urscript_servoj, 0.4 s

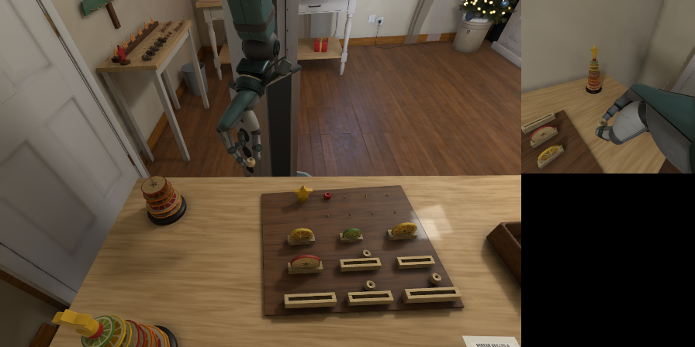R joints 67 80 119 -67 48, 261 -383 194, 54 -13 -83, -24 -97 0, 7, tips 15 31 124, 15 61 126, 6 44 67. Torso joints 981. Base. Camera 597 -621 564, -55 43 -71, 67 74 -7
servoj([1.1688, 1.3950, 2.0699, -1.1700, 0.8447])
rq_move(237)
set_thumb([0.015, 0.031, 0.124])
set_index([0.015, 0.061, 0.126])
set_middle([0.006, 0.044, 0.067])
set_torso([0.981])
set_base([0.000, 0.000, 0.0000])

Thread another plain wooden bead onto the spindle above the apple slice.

servoj([1.3921, 1.2836, 2.0578, -1.0442, 0.8431])
rq_move(255)
set_thumb([0.017, 0.036, 0.123])
set_index([0.016, 0.054, 0.124])
set_middle([0.006, 0.044, 0.066])
set_base([0.000, 0.000, -0.0002])
